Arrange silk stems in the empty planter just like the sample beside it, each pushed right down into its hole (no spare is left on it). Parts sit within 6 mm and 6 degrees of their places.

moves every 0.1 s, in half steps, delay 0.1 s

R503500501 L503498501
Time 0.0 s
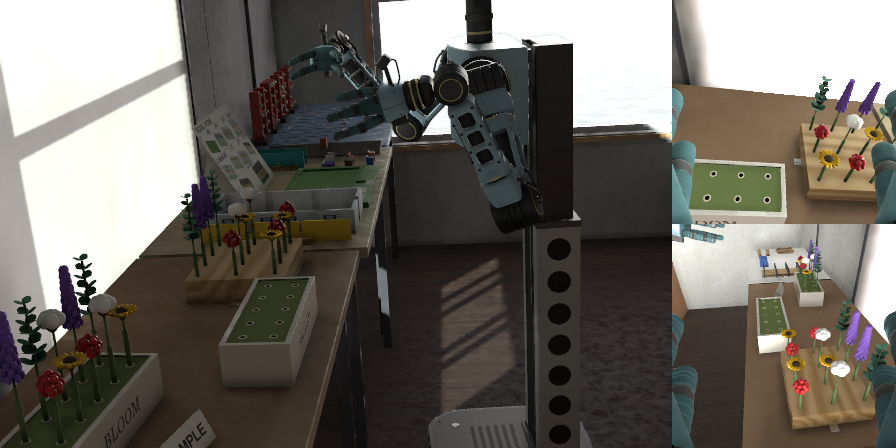C519 R481584835477513404403501523112t519434631i519566631m481566631r481434631e544634886 L496589682404523517514487598112t519566631i519434631m481434631r481566631e582644688

R503498501497500499500
R506490503492502493500
R511478507479502484500e517502509
R516462516464504470500e529504518 L503500501
R523446528446502455500e544504525
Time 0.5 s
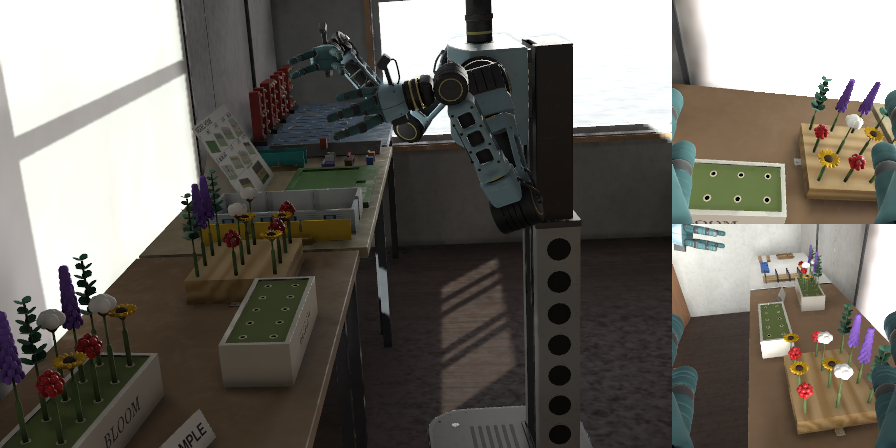C519 R481582835477507403403509524112t519434631i519566631m481566631r481434631e547634888 L496589682404523517514487598112t519566631i519434631m481434631r481566631e582643687

R527430542429500441500e555506528
R527414558413496425500e567504533
R523402577400490410500e576498537
R515398598385482396500e585490539
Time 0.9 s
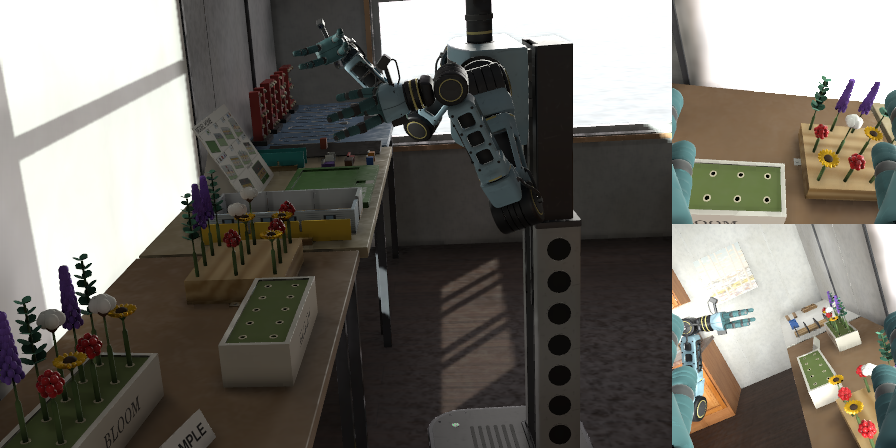C519 R485569843473475407415552511112t519434631i519566631m481566631r481434631e558635894 L496589682404523517514487598112t519566631i519434631m481434631r481566631e582644687

R502402616370470383500e590480540
R482418630357460372500e590470540
R459446637346448365500e586458541
R435488632336442359500e580446539
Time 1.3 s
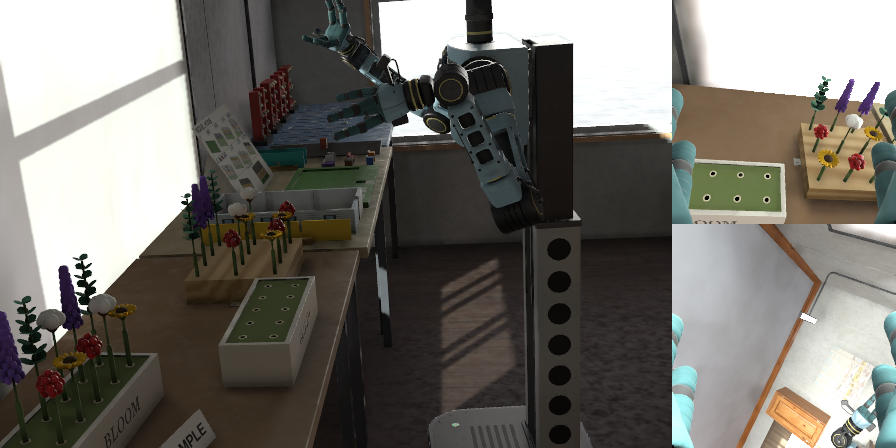C519 R484552864454438436473578444112t519434631i519566631m481566631r481434631e573629901 L496589682404523517514487598112t519566631i519434631m481434631r481566631e582644687

R415540613327442355500
R409598582319446350500
R416656542317456347500
R439702507316472345500e533424529
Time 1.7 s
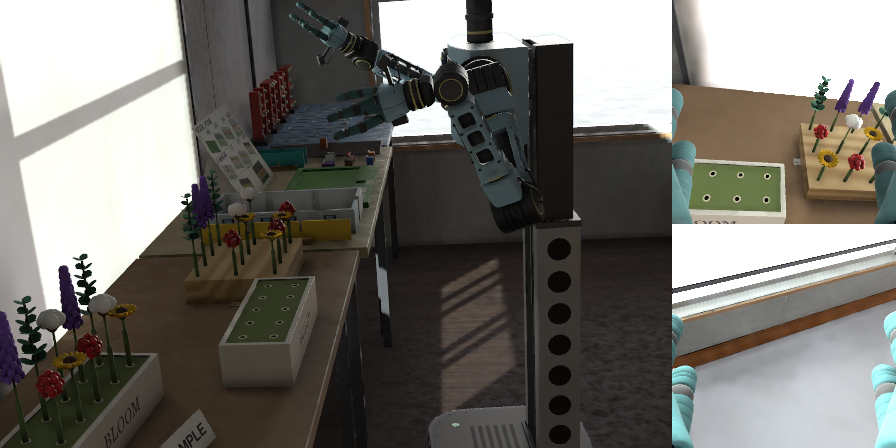C519 R468560884415454477536480409112t519434631i519566631m481566631r481434631e585617908 L496589682404523517514487598112t519566631i519434631m481434631r481566631e582644688

R475724509317496349500e521440520
R519714549320528363500e523470508
R559674591324552382500e528506493
R588622601331560406500e531540478
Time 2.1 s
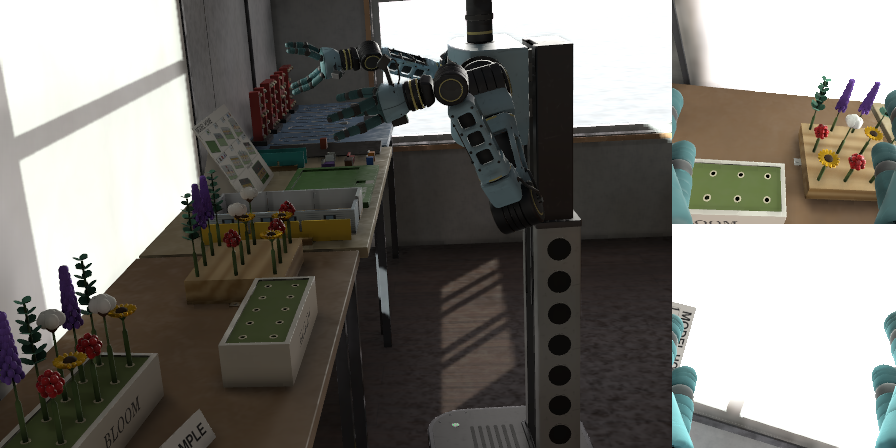C519 R464599890403524491477403489112t519434631i519566631m481566631r481434631e589611910 L496589682404523517514487598112t519566631i519434631m481434631r481566631e582644687

R604572581343554431500e529560467
R603534547361538451500e524568461
R594514520380524463500e515562462
R579502501402512473500e508552465
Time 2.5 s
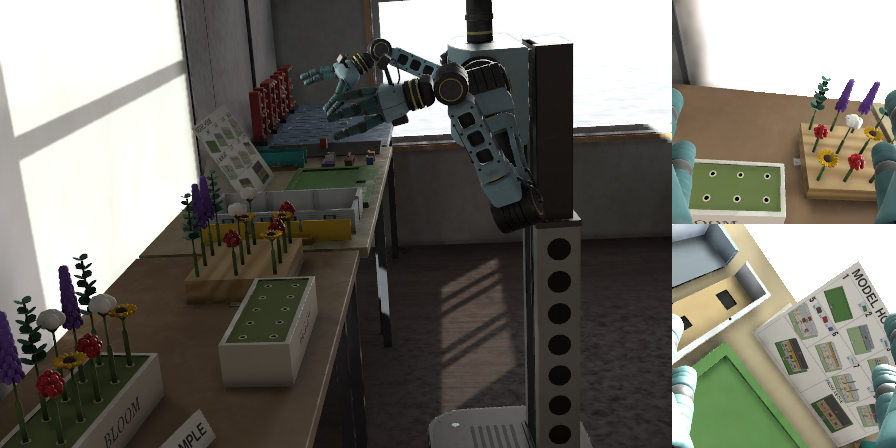C519 R482613902417552480453454575112t519434631i519566631m481566631r481434631e594622903 L496589682404523517514487598112t519566631i519434631m481434631r481566631e582644687

R563498494425504481500e503542473
R545496495447500489500e500530479
R528496496468500493500e497518488
hold
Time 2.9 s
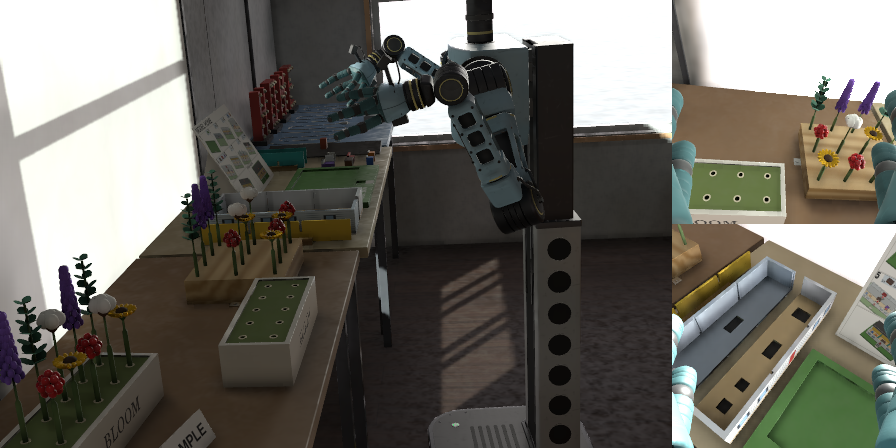C519 R493613901422548460452497588112t519434631i519566631m481566631r481434631e595628899 L496589682404523517514487598112t519566631i519434631m481434631r481566631e582644687

hold
R500498500
hold
hold
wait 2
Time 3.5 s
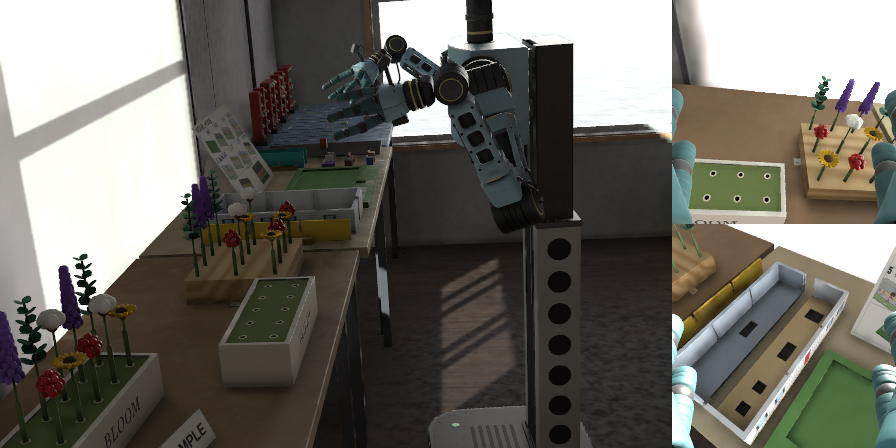C519 R494612901422547458453500588112t519434631i519566631m481566631r481434631e595628899 L496589682404523517514487598112t519566631i519434631m481434631r481566631e582644688

R502498499
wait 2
R503498501
B501502504
B503506513
B505511525
B508516536
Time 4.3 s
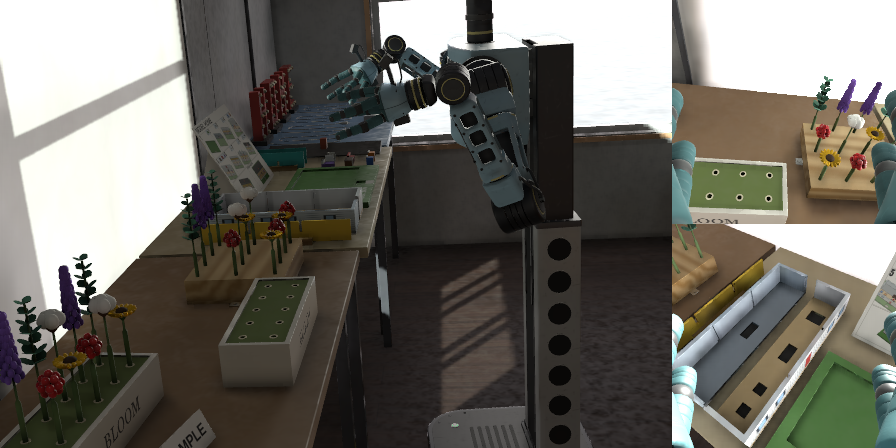C519 R491612898423547456450500587112t519434631i519566631m481566631r481434631e590628897 L498589679404523514511487599112t519566631i519434631m481434631r481566631e584644685

B510521547
B512526557
B513529565
B514532571
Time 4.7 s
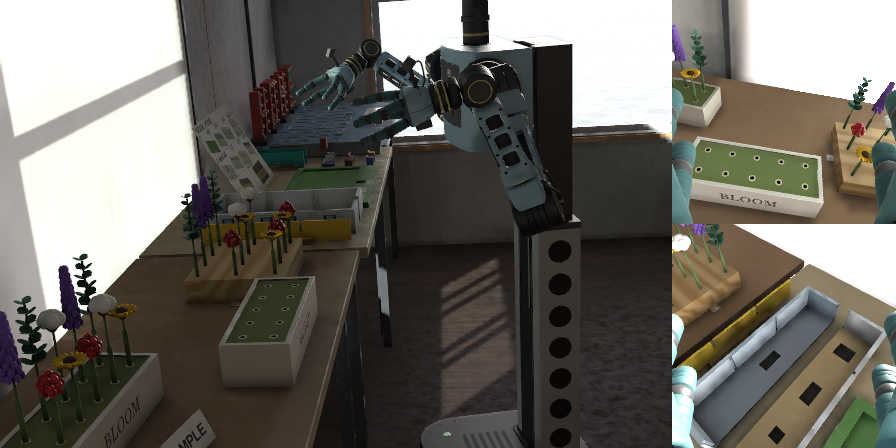C519 R471612872431547445438500579112t519434631i519566631m481566631r481434631e568628885 L510589657403523500497487599112t519566631i519434631m481434631r481566631e596644675

B515534576
R503498498 B515536579
B515536581
B515536580
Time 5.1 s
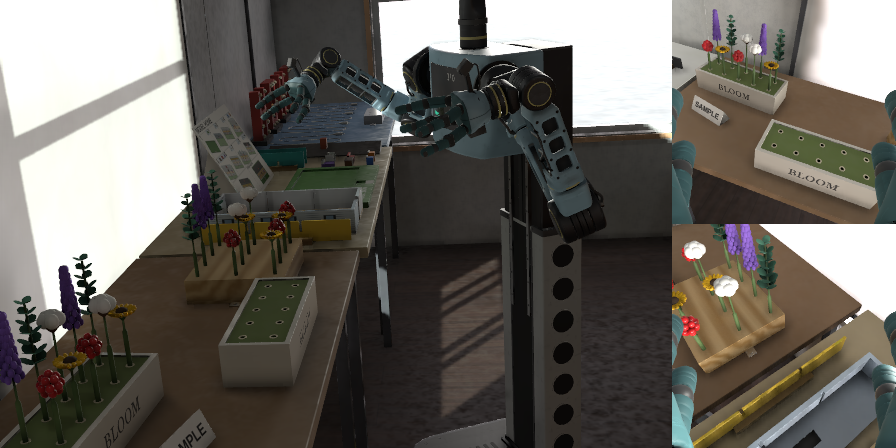C519 R449612828445547431422500563112t519434631i519566631m481566631r481434631e540628861 L535589627405523478475487596112t519566631i519434631m481434631r481566631e615644663

B515535577
B514533571
B513529565
B512525557
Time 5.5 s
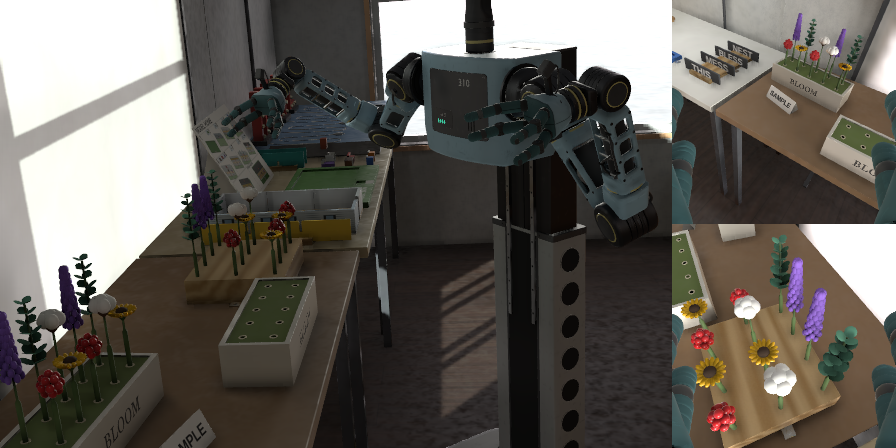C519 R437612780461547421410500544112t519434631i519566631m481566631r481434631e519628834 L566589603412523458455487588112t519566631i519434631m481434631r481566631e635644657

B510521548
B508517538
B506512526
B503506514
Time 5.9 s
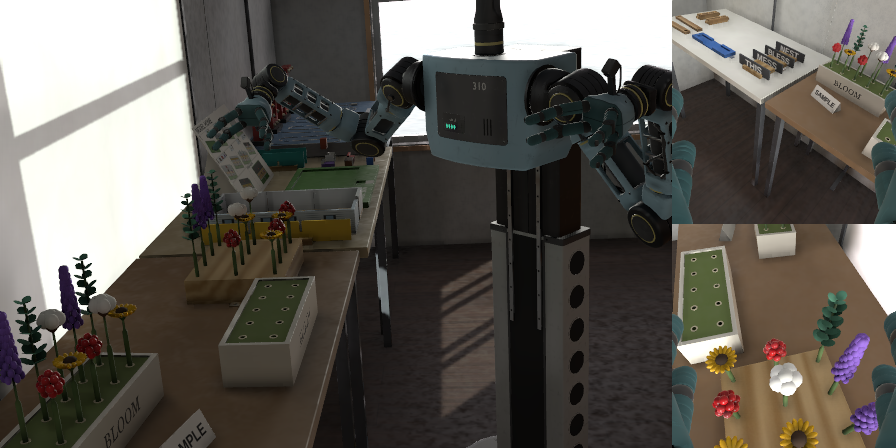C519 R436612751472547417405500532112t519434631i519566631m481566631r481434631e511628818 L587589593419523447443487581112t519566631i519434631m481434631r481566631e646644655

hold
hold
hold
hold
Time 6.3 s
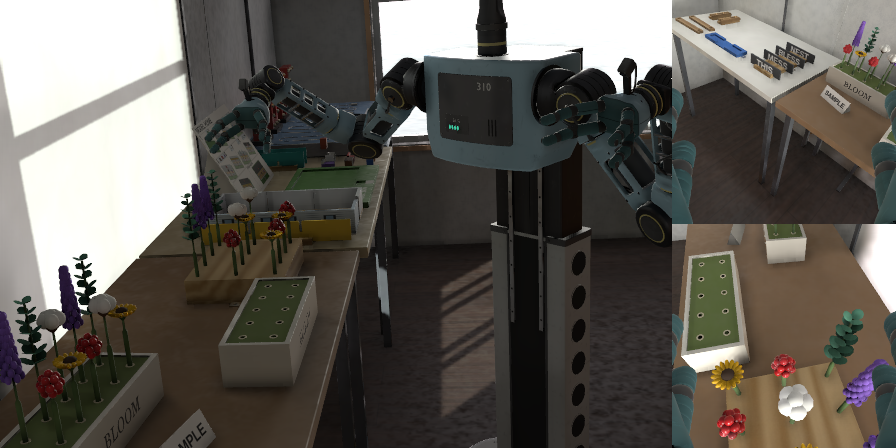C519 R436612749473547416405500531112t519434631i519566631m481566631r481434631e510628817 L589589592419523446442487581112t519566631i519434631m481434631r481566631e647644655

hold
hold
hold
hold
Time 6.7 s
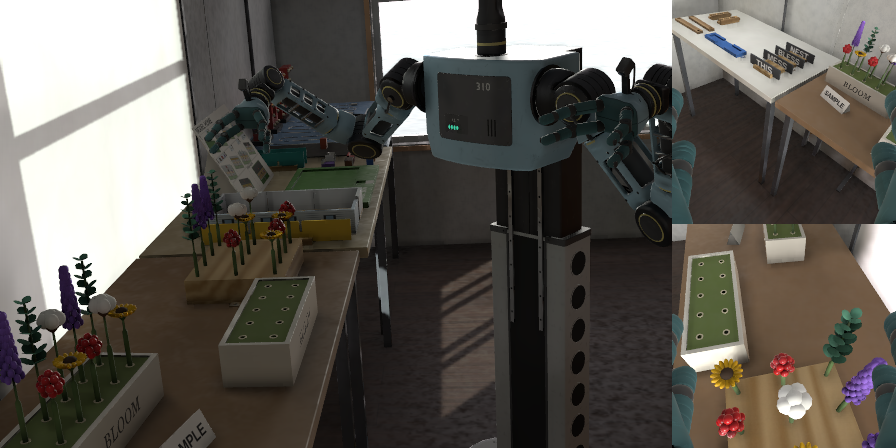C519 R436612749473547416405500531112t519434631i519566631m481566631r481434631e510628817 L589589592419523446442487580112t519566631i519434631m481434631r481566631e647644655

R499508514t500506500i500494500m500494500r500506500
R496518525502502499500t500512500i500488500m500488500r500512500
R495526535503502498500t500512500r500512500
R494530542506504499500t500511500i500489500m500489500r500511500
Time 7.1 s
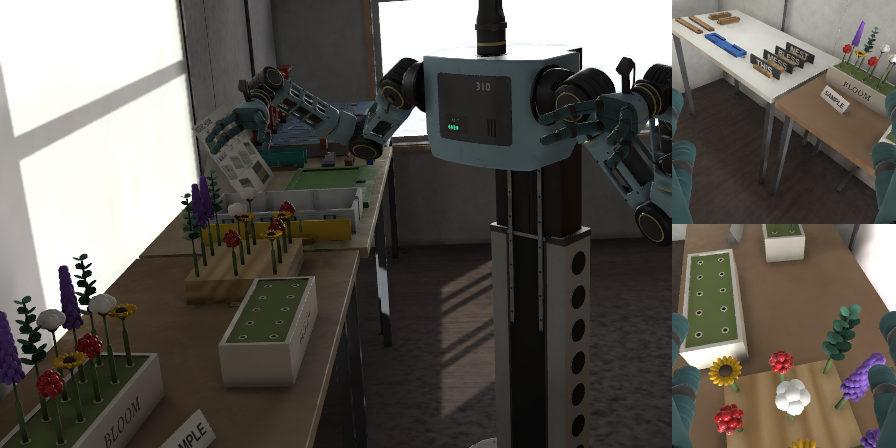C519 R435614751473548416405500531100t519442631i519559632m481559632r481441632e512629817 L589589592419523446442487580112t519566631i519434631m481434631r481566631e647644655

R493532552506504499500t500511500i500489500m500489500r500511500
R494534561508506498500t500511500i500489500m500489500r500511500
R492534567508508498500t500511500i500489500m500489500r500511500
R491532569508508498500t500511500i500489500m500489500r500511500
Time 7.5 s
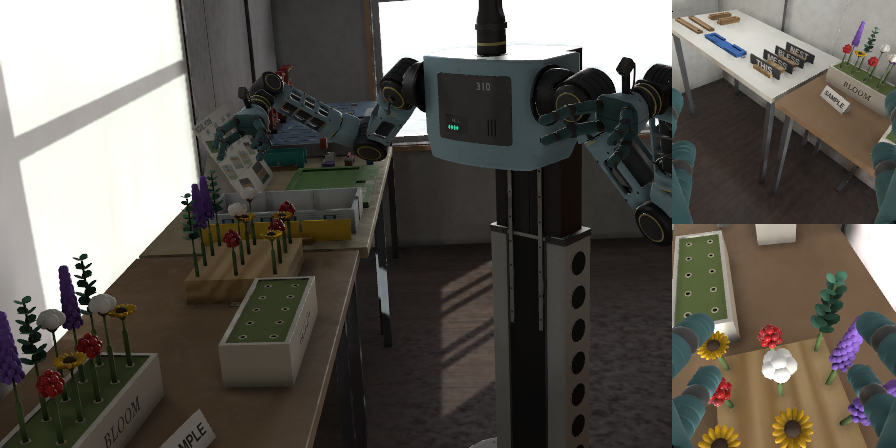C519 R434620761471551419406500534075t519456631i519546632m481546631r481454631e515630817 L589589592419523446442487580112t519566631i519434631m481434631r481566631e647644655

R491532569508508498500t500511500i500489500m500489500r500511500
R491532569509508495500t500511500i500489500m500489500r500511500
R493534568507508496500t500512500i500489500m500488500r500512500
R495536567507506496500t500512500i500488500m500488500r500512500
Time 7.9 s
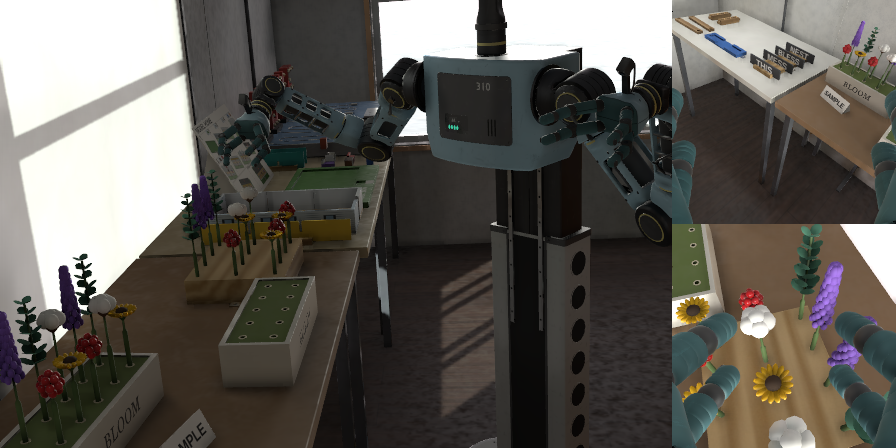C519 R432626773468555423408500538049t519469631i519534632m481534632r481466632e518630818 L589589592419523446442487581112t519566631i519434631m481434631r481566631e647644655

R497538566506506499500t500508500i500488500m500488500r500513500
R498540565506504499500t500506499i500494499m500494499r500506499
R498546561506504499500i500494499m500494499r500506499
R496550558505504497500t500504499i500494499m500495499r500505499
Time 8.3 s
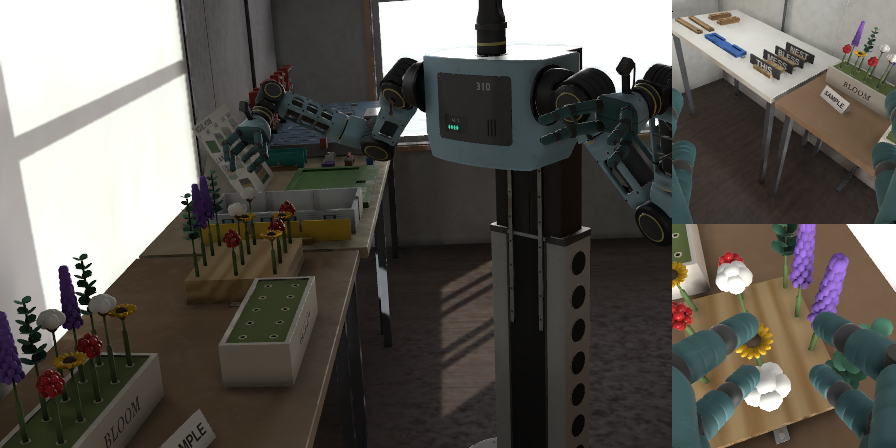C519 R431633785467558426409500541028t519479631i519523631m481523631r481478631e520631819 L589589592419523446442487581112t519566631i519434631m481434631r481566631e647644655

R493554552505502497500t500510497i500485495m500485495r500515495
R490558547505502497500t500503499i500494498m500494498r500506498e501494506
R489562541506500499500t500510497i500485495m500485495r500515495
R485564534506500499500t500495502i500506503m500506503r500494503
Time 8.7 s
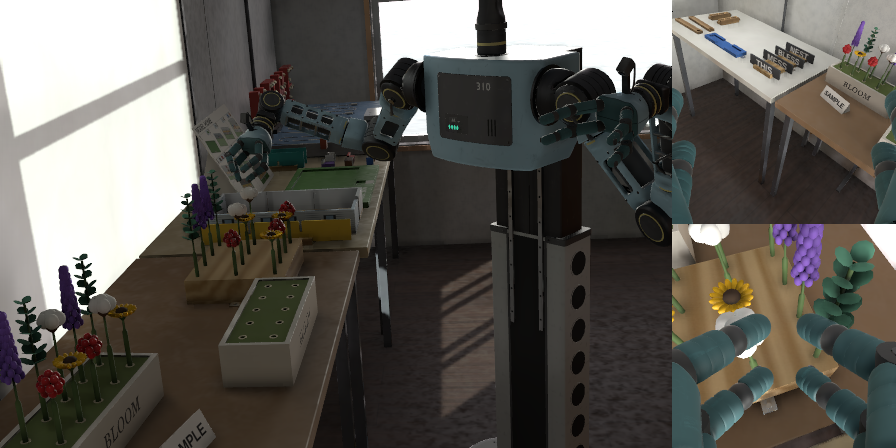C519 R429643794467560427409500542011t519486629i519513628m481513628r481487628e520630819 L589589592419523446442487581112t519566631i519434631m481434631r481566631e647644655

R482566522506498499500r500493503
R478568510505498497500
R475570501505496497500i500505501
R472570495506496499500m500502500
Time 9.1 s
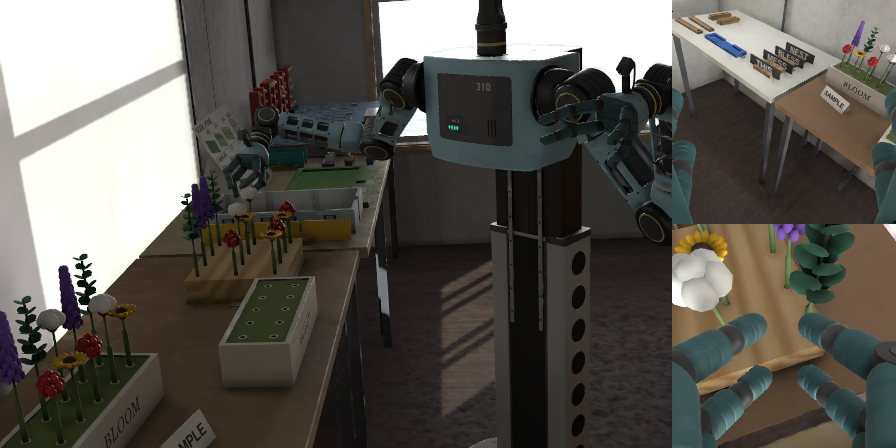C519 R427653798468562429409500541019t519482631i519517631m481517631r481483631e517630819 L589589592419523446442487581112t519566631i519434631m481434631r481566631e647644655

R471568489506496499500
R471562482506496499500
R474554478506496499500
R475546477
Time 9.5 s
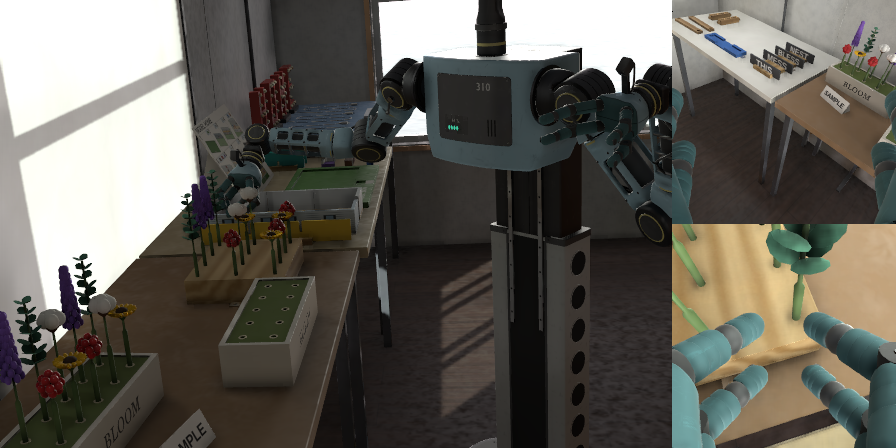C519 R421667796471565430407500538022t519481631i519519631m481519631r481481631e510631815 L589589592419523446442487581112t519566631i519434631m481434631r481566631e647644655

R481534479503498501500
R484522479502498499500
R488512479
R490506478
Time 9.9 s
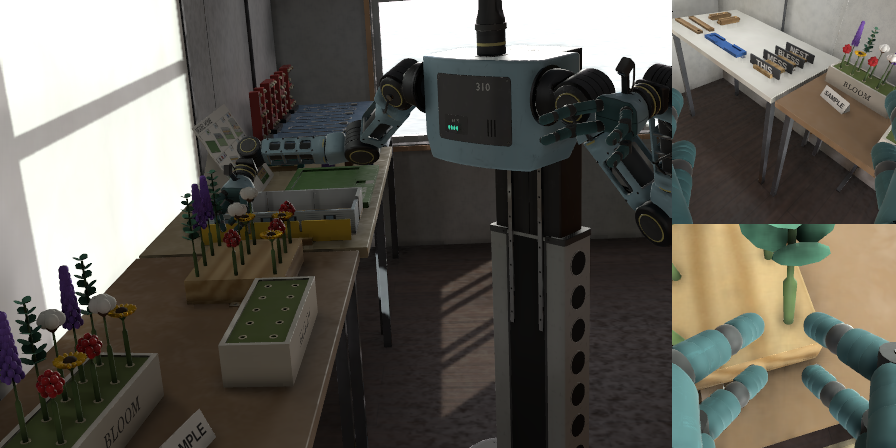C519 R417673792473566430407500536022t519481631i519519631m481519631r481481631e506631813 L589589592419523446442487580112t519566631i519434631m481434631r481566631e647644655

R491504475
R493500476
R495498484
hold
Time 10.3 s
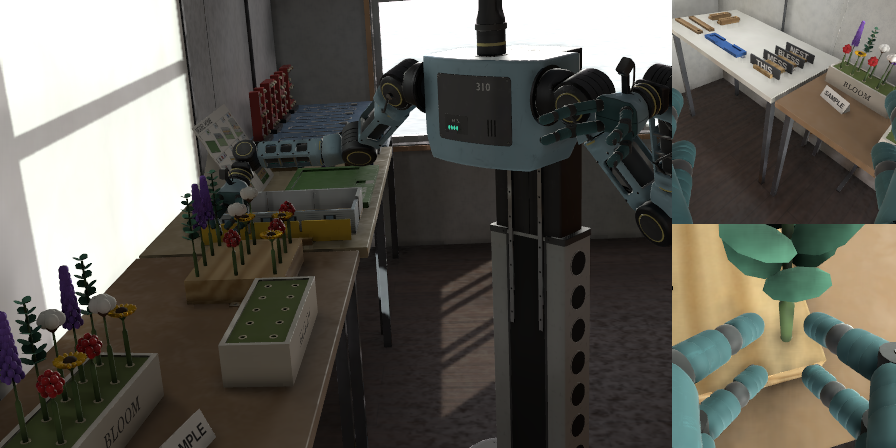C519 R415674788473567430407500536022t519481631i519519631m481519631r481481631e505632812 L589589592419523446442487580112t519566631i519434631m481434631r481566631e647644655

hold
hold
R499500498t500505500i500495500m500495500r500505500
R497502495
Rt500505500r500505500
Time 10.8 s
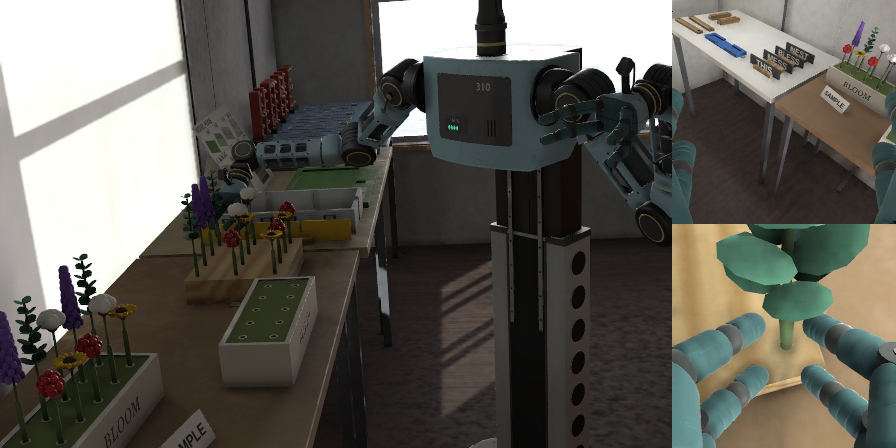C519 R415674787473567430407500536016t519484631i519516631m481516631r481484631e504632811 L589589592419523446442487580112t519566631i519434631m481434631r481566631e647644655

Rt500505500i500495500m500495500r500505500
Rt500505500i500495500m500495500r500505500
Rt500505500i500495500m500495500r500505500
Rt500505500i500495500m500495500r500505500
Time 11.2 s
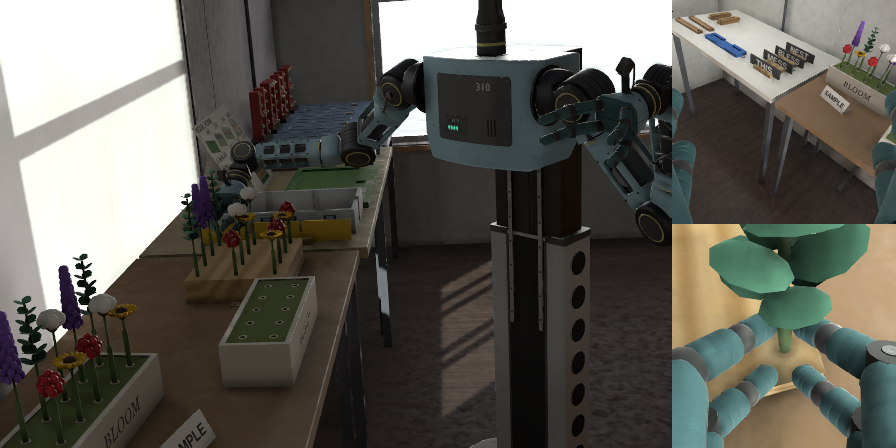C519 R414674787473567430407500536006t519489631i519512631m481511631r481489631e504632811 L589589592419523446442487580112t519566631i519434631m481434631r481566631e647644655

Rt500499500i500501500m500495500r500505500
Rt500499499i500500499m500495500r500505500
Rt500502499i500497499m500499500r500501500
Rt500510496i500487495m500491495r500509495
